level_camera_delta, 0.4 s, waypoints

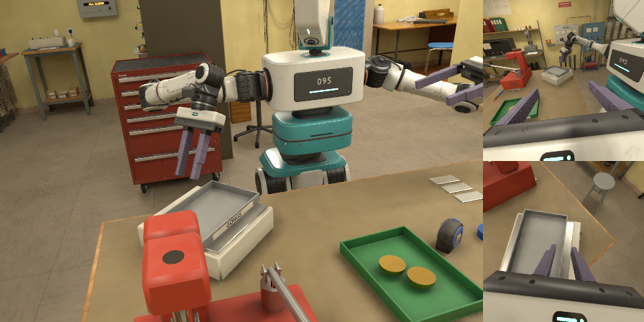R -170 448 903, -28 86 -43, -83 1 55, 40. L 495 306 1016, -95 26 -15, -17 -6 98, 128. Camera 1475, -3 42 91, 100 7 0

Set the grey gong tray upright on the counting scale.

R514460520500500501544 L500500500
